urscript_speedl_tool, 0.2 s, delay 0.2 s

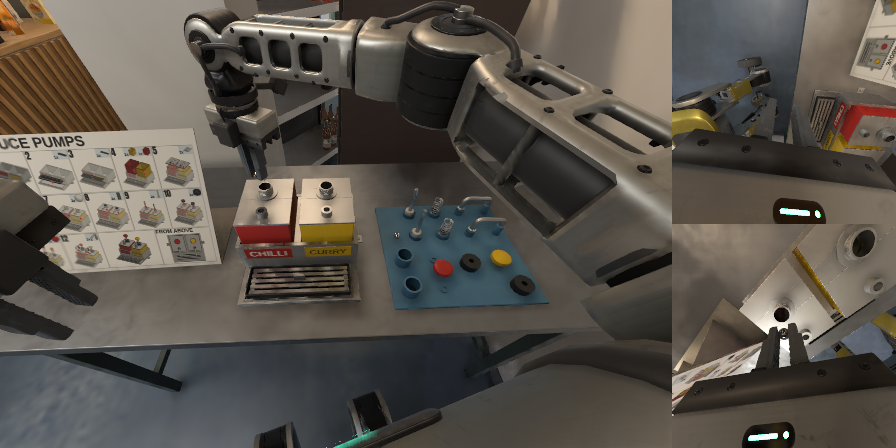R -154 293 393, 0 100 0, 89 0 -46, 14. L -261 235 93, 0 100 0, 10 0 100, 22. Base. Head -17 49. Camera 1266, 0 75 66, 100 0 0

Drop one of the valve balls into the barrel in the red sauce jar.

speedl(in_tool([0.042, -0.005, 0.066, 0.00, 0.00, 0.00]), a=5) # right
rq_move(255) # right
speedl(in_tool([0.000, 0.000, 0.000, 0.00, 0.00, 0.00]), a=5) # left
rq_move(204) # left
set_base([0.000, 0.000, 0.00])
set_head([0.00, 0.00])
